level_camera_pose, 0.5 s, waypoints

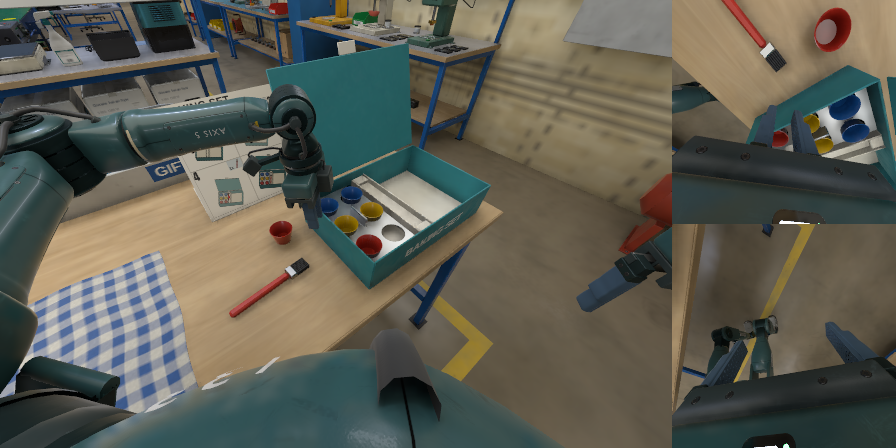R 381 296 139, 0 100 1, 98 0 -20, 110. L -42 352 360, 10 99 -1, 17 -1 99, 22. Base. Head 12 46. Camera 500, 0 72 70, 100 0 0
R595574285500600501598500480110 L489588340510599499517499599022 B500500500 E500500

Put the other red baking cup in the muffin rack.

L468593347514599509562484577025
